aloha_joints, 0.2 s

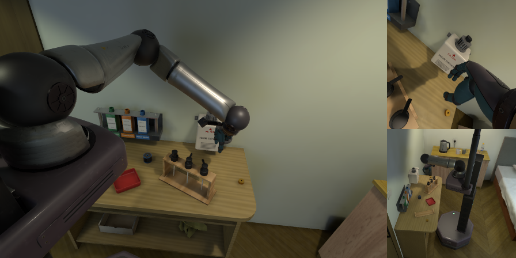R joints -4 90 -63 92 -52 -80 57, 530 -232 171, 4 -1 -100, 93 37 3, 39, tips 15 20 124, 24 74 125, 6 74 125, -10 40 66, -21 39 60. Torso joints 792. Base. Camera -127 -327 676, 79 25 -55, 35 -93 8
[-0.073, 1.565, -1.098, 1.609, -0.901, -1.389, 0.999, 0.41, 0.015, 0.020, 0.124, 0.024, 0.074, 0.125, 0.006, 0.074, 0.125, -0.010, 0.040, 0.066, -0.021, 0.039, 0.060, 0.792, 0.000, 0.000, 0.000]

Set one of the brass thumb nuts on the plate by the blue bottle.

[0.120, 1.639, -1.124, 1.389, -0.917, -1.397, 1.010, 0.41, 0.015, 0.020, 0.124, 0.024, 0.074, 0.125, 0.006, 0.074, 0.125, -0.010, 0.040, 0.067, -0.021, 0.039, 0.060, 0.789, 0.000, 0.000, 0.000]
